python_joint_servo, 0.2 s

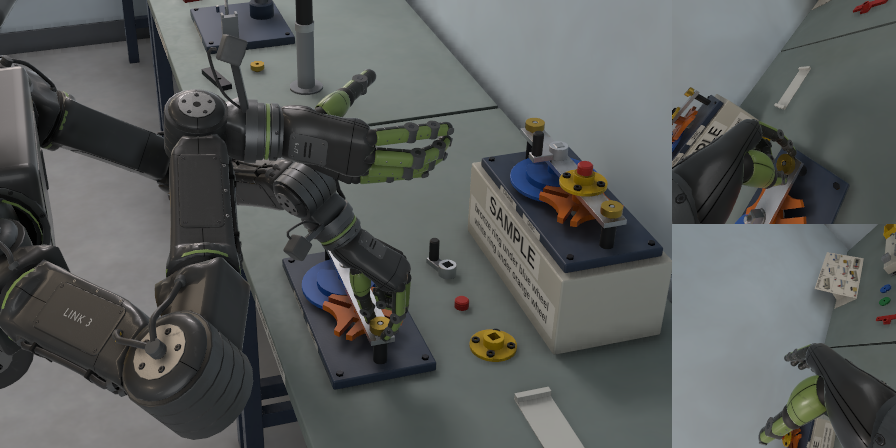R joints 103 61 -69 137 -147 93 -5, 489 -225 482, 90 44 4, 43 -87 -21, 96, tips 15 -12 123, 21 106 124, 4 106 125, -13 107 122, -28 104 102. L joints 56 5 -60 91 31 -82 36, 507 -88 80, 0 0 -100, -87 50 0, 4, tips -1 -33 125, 30 -60 125, 6 -44 70, -10 -42 62, -22 -41 56. Torso joints 409. Base. Camera 143 -1241 1027, 22 81 -54, 96 -26 -1
right.servo_j([1.789, 1.056, -1.205, 2.383, -2.562, 1.626, -0.091])
right.gripper.move(0.096)
right.move_thumb(0.015, -0.012, 0.123)
right.move_index(0.021, 0.106, 0.124)
right.move_middle(0.004, 0.106, 0.125)
right.move_ring(-0.013, 0.107, 0.122)
right.move_little(-0.028, 0.104, 0.102)
left.servo_j([0.977, 0.091, -1.053, 1.581, 0.542, -1.429, 0.631])
left.gripper.move(0.004)
left.move_thumb(-0.001, -0.033, 0.125)
left.move_index(0.030, -0.060, 0.125)
left.move_middle(0.006, -0.044, 0.070)
left.move_ring(-0.010, -0.042, 0.062)
left.move_little(-0.022, -0.041, 0.056)
torso.move(0.409)
base.move(0.000, 0.000, 0.000)

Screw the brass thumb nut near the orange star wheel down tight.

left.servo_j([0.977, 0.093, -1.052, 1.580, 0.541, -1.425, 0.629])
left.gripper.move(0.008)
left.move_thumb(-0.002, -0.030, 0.124)
left.move_index(0.031, -0.065, 0.125)
left.move_ring(-0.010, -0.042, 0.061)
